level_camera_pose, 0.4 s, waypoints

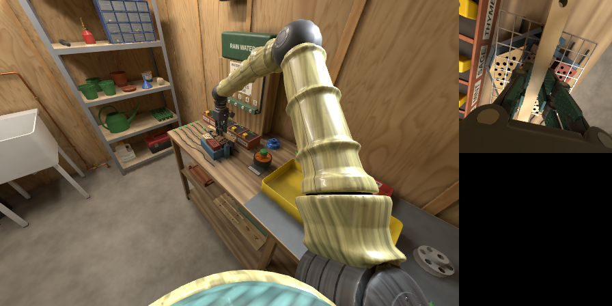R -50 528 858, -1 100 1, -68 0 -73, 21. Base. Head -31 39. Camera 683, 0 63 78, 100 0 0
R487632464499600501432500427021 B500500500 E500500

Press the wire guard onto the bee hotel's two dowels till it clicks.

R482634471499600502417500444012 B500500501
